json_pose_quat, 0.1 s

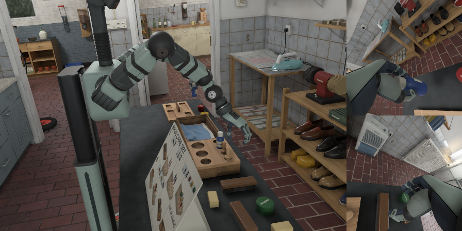R 558 -306 200, -1 0 -100, 77 -64 -1, 54, tips 13 6 104, 18 73 106, 3 73 106, -11 73 102. L 534 598 132, 0 0 -100, -83 -56 0, 29, tips 13 -16 104, 18 -57 105, 3 -58 105, -11 -52 102. Base. Camera 251 -1259 728, 6 92 -39, 99 -10 -8
{"right": {"position": [0.558, -0.306, 0.200], "rotation": [0.002, -0.905, -0.425, 0.003], "gripper": 0.054, "thumb": [0.013, 0.006, 0.104], "index": [0.018, 0.073, 0.106], "middle": [0.003, 0.073, 0.106], "ring": [-0.011, 0.073, 0.102]}, "left": {"position": [0.534, 0.598, 0.132], "rotation": [0.002, -0.882, 0.471, 0.000], "gripper": 0.029, "thumb": [0.013, -0.016, 0.104], "index": [0.018, -0.057, 0.105], "middle": [0.003, -0.058, 0.105], "ring": [-0.011, -0.052, 0.102]}, "base": [0.000, 0.000, 0.000]}

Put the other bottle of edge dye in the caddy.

{"right": {"position": [0.558, -0.307, 0.200], "rotation": [0.003, -0.905, -0.425, 0.002]}, "left": {"position": [0.531, 0.567, 0.150], "rotation": [0.002, -0.869, 0.494, 0.000], "gripper": 0.014, "thumb": [0.014, -0.034, 0.100], "index": [0.017, -0.047, 0.102], "middle": [0.004, -0.052, 0.103], "ring": [-0.011, -0.053, 0.102]}}
